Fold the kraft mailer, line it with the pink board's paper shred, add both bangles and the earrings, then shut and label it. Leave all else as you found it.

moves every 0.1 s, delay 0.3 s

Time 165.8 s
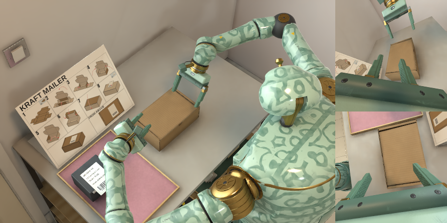C554 R519826501466587464426500568104e607766537 L482811466541532585556564448040e477794349

R500488500e502493496 L500488500e505486501
Re501500498 Le503494501
hold
R500501500
L500498501500499500500
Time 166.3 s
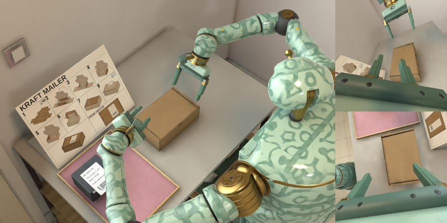C554 R519818502466587463426500568104e608762534 L481803466542532585556565448040e479786350

hold
R500500501500500500474 L499500497501499501512
R495508508 L491509487505492505500
R489516515500500500460 L483517476509483510500
R487520517500500500475 L479521468508478512500
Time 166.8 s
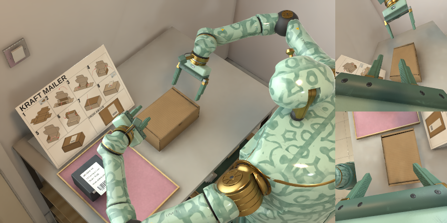C554 R519819502466587463426500568104e608762534 L481803466541532585557565449040e479787349

R487520519501500501465 L478522465505477513500
R488520520 L479522464502478513500
R488518518 L479522462499478514500
R493511511 L479522460495478514500
R498503503 L480521458492478513500
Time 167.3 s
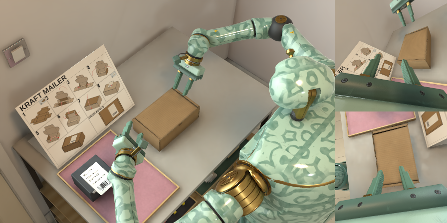C554 R513828510466587463426500567028e602769532 L471814451503527596555580476052e488783328

L481520456489479513500
L484520455487480513500
L486519454485481512500
L487519457484483511500
L489526468487488509500
